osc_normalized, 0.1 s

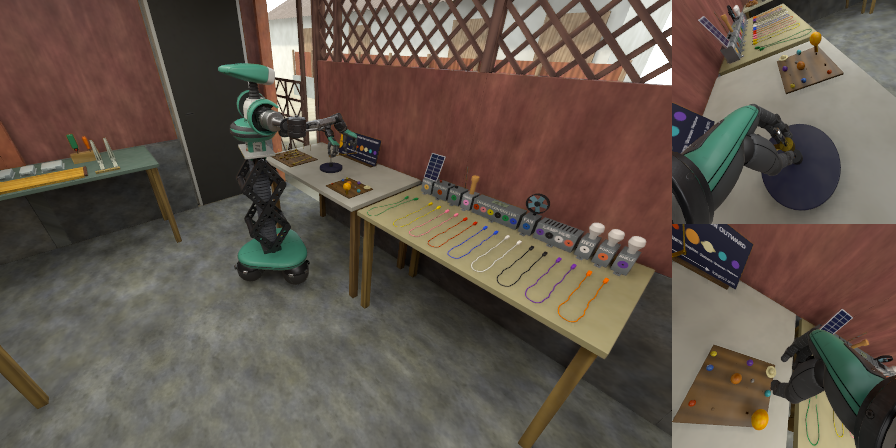R 500 -316 1071, 0 0 -100, 100 2 0, 20, tips 15 22 125, 15 72 125, 6 43 74, -10 40 66, -22 39 60. L 528 63 908, -29 -12 -95, -37 93 -1, 15, tips 14 -32 124, 24 -62 125, 6 -62 124, -10 -43 56, -22 -42 51. Base. Camera -320 -1976 1659, 34 78 -53, 92 -40 -1

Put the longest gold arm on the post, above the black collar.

[0.000, 0.000, 0.000, 0.000, 0.000, 0.000, 0.58, 0.000, 0.000, 0.000, 0.000, 0.000, 0.000, 0.000, 0.000, 0.000, 0.000, 0.000, 0.000, 0.000, 0.000, 0.000, 0.000, 0.000, -0.083, 0.000, 0.000, 0.000, 1.00, 0.006, 0.007, 0.003, 0.000, 0.000, 0.000, 0.000, 0.000, 0.000, 0.000, 0.000, 0.000, 0.000, 0.000, 0.000, 0.000, 0.000, 0.000]
